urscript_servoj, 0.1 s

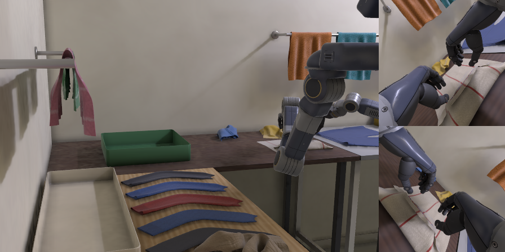R joints 41 50 -79 100 23 -52 32, 574 -53 80, 34 15 -93, 84 39 38, 20, tips 15 29 124, 21 64 125, 4 64 125, -13 65 122, -27 67 110. L joints 19 27 -39 100 17 -62 2, 571 54 78, 34 -15 -93, -84 39 -37, 20, tips 15 -29 125, 21 -64 125, 4 -64 125, -13 -65 122, -27 -67 109. Torso joints 475. Base. Camera -1116 980 468, 95 -25 -19, -26 -97 0
servoj([0.7080, 0.8744, -1.3754, 1.7501, 0.4028, -0.9105, 0.5530]) # right
rq_move(201) # right
set_thumb([0.015, 0.029, 0.124]) # right
set_index([0.021, 0.064, 0.125]) # right
set_middle([0.004, 0.064, 0.125]) # right
set_ring([-0.013, 0.065, 0.122]) # right
set_little([-0.027, 0.067, 0.110]) # right
servoj([0.3345, 0.4701, -0.6807, 1.7538, 0.3017, -1.0798, 0.0301]) # left
rq_move(202) # left
set_thumb([0.015, -0.029, 0.125]) # left
set_index([0.021, -0.064, 0.125]) # left
set_middle([0.004, -0.064, 0.125]) # left
set_ring([-0.013, -0.065, 0.122]) # left
set_little([-0.027, -0.067, 0.109]) # left
set_torso([0.475])
set_base([0.000, 0.000, 0.0000])

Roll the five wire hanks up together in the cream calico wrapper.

servoj([0.7367, 0.8506, -1.4123, 1.7774, 0.3723, -0.9085, 0.5696]) # right
rq_move(200) # right
set_thumb([0.015, 0.028, 0.125]) # right
set_index([0.021, 0.065, 0.125]) # right
set_middle([0.004, 0.065, 0.125]) # right
servoj([0.3462, 0.4261, -0.6885, 1.7819, 0.2840, -1.0746, 0.0195]) # left
rq_move(201) # left
set_thumb([0.015, -0.029, 0.124]) # left
set_base([0.000, 0.000, -0.0002])
